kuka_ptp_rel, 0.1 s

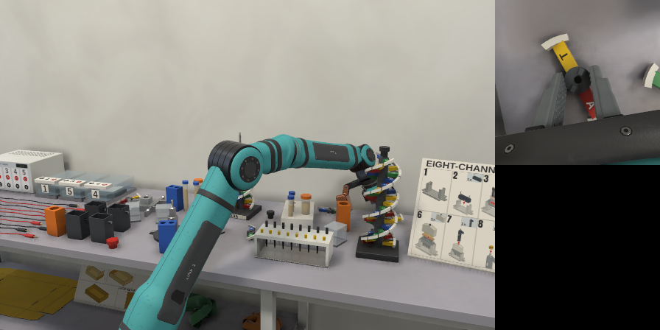R joints 14 32 70 -26 64 -113, 967 -318 29, 15 -45 -88, -95 -31 0, 27. Base. Camera -494 -777 590, 78 57 -25, 58 -81 -1

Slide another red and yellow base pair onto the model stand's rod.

PTP_REL {A1 -0.38, A2 -0.72, A3 -0.30, A4 0.30, A5 0.48, A6 0.11}
GRIP(0.0)
